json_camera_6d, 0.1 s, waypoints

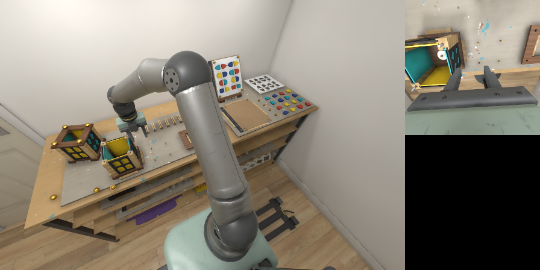R -302 8 717, 2 68 73, 90 -33 28, 50. Base. Camera 727, 0 -65 -76
{"arm": {"position": [-0.302, 0.008, 0.717], "rotation": [-0.434, -0.657, 0.616, 0.901, -0.330, 0.283], "gripper": 0.050}, "base": [0.000, 0.000, 0.000]}

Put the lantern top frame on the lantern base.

{"arm": {"position": [-0.161, -0.012, 0.804], "rotation": [-0.436, -0.654, 0.619, 0.900, -0.331, 0.283], "gripper": 0.050}, "base": [0.000, 0.000, 0.000]}
